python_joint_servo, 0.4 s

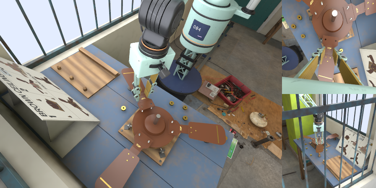R joints -3 52 91 -1 37 123, 887 36 105, 0 -1 -100, 87 -49 1, 35. Torso joints 158. Camera 1220 199 610, -53 -27 -81, -59 80 12
arm.servo_j([-0.046, 0.905, 1.591, -0.019, 0.646, 2.148])
arm.gripper.move(0.035)
torso.move(0.158)

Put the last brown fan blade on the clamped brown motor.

arm.servo_j([-0.050, 0.915, 1.589, 0.003, 0.636, 2.143])
arm.gripper.move(0.000)
